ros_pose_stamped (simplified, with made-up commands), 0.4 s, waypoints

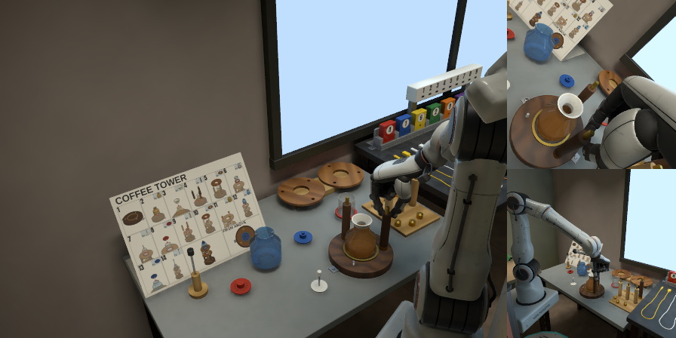R 337 -312 153, 0 1 -100, 100 0 0, 0, tips 14 51 175, 25 81 177, 10 63 98, -14 59 89, -31 57 80. Base. Camera -84 664 935, 59 -62 -52, -75 -66 -7
pose: {position: {x: 0.3374, y: -0.3118, z: 0.1534}, orientation: {x: -0.707, y: -0.707, z: -0.004, w: 0.002}}
gripper: {position: 0.0000}
thumb: {thumb_x: 0.0136, thumb_y: 0.0509, thumb_z: 0.1751}
index: {index_x: 0.0246, index_y: 0.0809, index_z: 0.1774}
middle: {middle_x: 0.0097, middle_y: 0.0633, middle_z: 0.0984}
ring: {ring_x: -0.0138, ring_y: 0.0593, ring_z: 0.0886}
little: {little_x: -0.0307, little_y: 0.0572, little_z: 0.0800}
base: {forward: 0.0000, left: 0.0000, turn_left: 0.000}

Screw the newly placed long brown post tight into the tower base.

pose: {position: {x: 0.3364, y: -0.3070, z: 0.1542}, orientation: {x: -0.708, y: -0.706, z: -0.006, w: 0.005}}
gripper: {position: 0.0150}
thumb: {thumb_x: 0.0209, thumb_y: 0.0390, thumb_z: 0.1769}
index: {index_x: 0.0226, index_y: 0.0877, index_z: 0.1783}
middle: {middle_x: 0.0097, middle_y: 0.0632, middle_z: 0.0976}
ring: {ring_x: -0.0138, ring_y: 0.0593, ring_z: 0.0888}
little: {little_x: -0.0304, little_y: 0.0572, little_z: 0.0799}
base: {forward: -0.0001, left: 0.0002, turn_left: 0.000}
